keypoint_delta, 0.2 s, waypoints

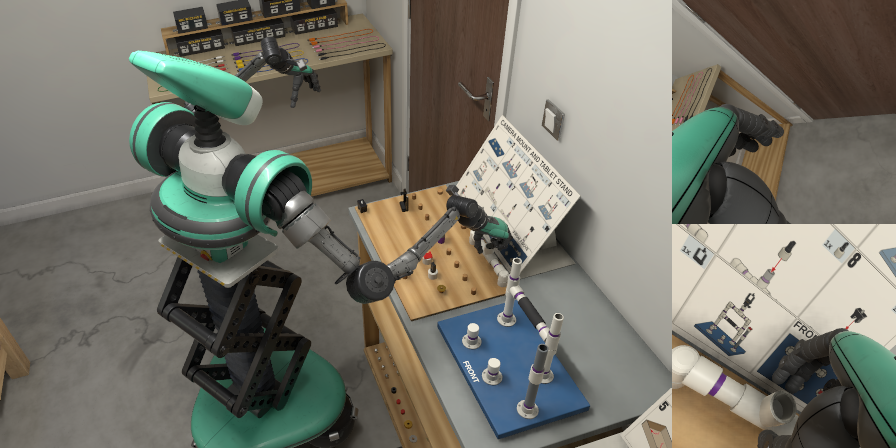R 350 1230 1252, 0 100 0, 96 -1 27, 41, tips 15 19 124, 24 75 125, 7 75 125, -10 40 66, -22 39 60. L -167 990 1739, 0 100 0, -63 0 -77, 96, tips 15 12 123, 21 -106 124, 4 -106 125, -13 -107 122, -28 -104 102. Base. Camera 1298, -5 66 75, 100 7 0

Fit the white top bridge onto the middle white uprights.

R500500500507500502493500498t500506500i500495500m500494500r500500500l500500500 L500500500 B500500500
